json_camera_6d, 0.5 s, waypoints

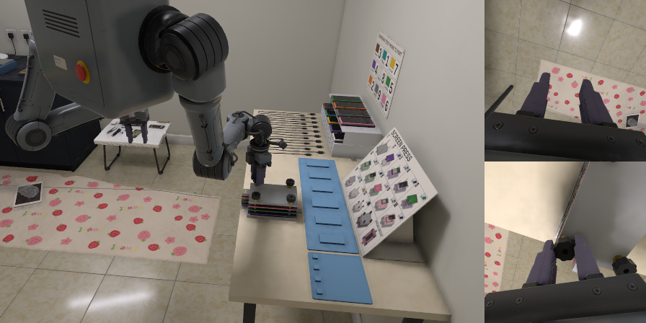R 56 63 1319, -3 86 51, 46 47 -75, 29. L -391 -84 1355, -2 86 52, -100 0 -2, 44. Base. Camera 828, 3 -86 -52
{"right": {"position": [0.056, 0.063, 1.319], "rotation": [0.888, -0.211, 0.409, 0.459, 0.470, -0.754], "gripper": 0.029}, "left": {"position": [-0.391, -0.084, 1.355], "rotation": [0.018, 0.518, -0.855, -1.000, -0.004, -0.024], "gripper": 0.044}, "base": [0.000, 0.000, 0.000]}

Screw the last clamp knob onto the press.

{"right": {"position": [0.055, 0.063, 1.319], "rotation": [0.888, -0.212, 0.409, 0.460, 0.470, -0.754], "gripper": 0.040}, "left": {"position": [-0.391, -0.083, 1.356], "rotation": [0.014, 0.518, -0.855, -1.000, -0.009, -0.022], "gripper": 0.044}, "base": [0.000, 0.000, 0.000]}
